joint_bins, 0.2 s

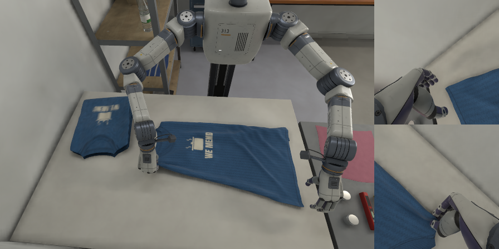R joints 69 46 -73 71 65 -65 26, 669 -328 834, -21 0 -98, 98 1 -21, 0, tips 15 32 124, 21 47 124, 5 46 125, -12 47 122, -28 49 109. L joints 73 36 -69 59 59 -57 24, 760 300 884, 0 0 -100, -100 1 0, 68, tips 15 -5 124, 21 -88 125, 4 -88 125, -12 -89 121, -28 -90 109. Torso joints 649. Base. Camera 950 -146 1641, -54 -6 -84, -8 100 -2

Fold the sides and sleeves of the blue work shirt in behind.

128 128 128 128 128 128 128 0 128 128 128 128 128 128 128 128 128 128 128 128 128 128 128 123 142 129 159 121 121 145 180 128 128 128 128 128 128 128 128 128 128 128 128 128 128 128 128 128 128 128
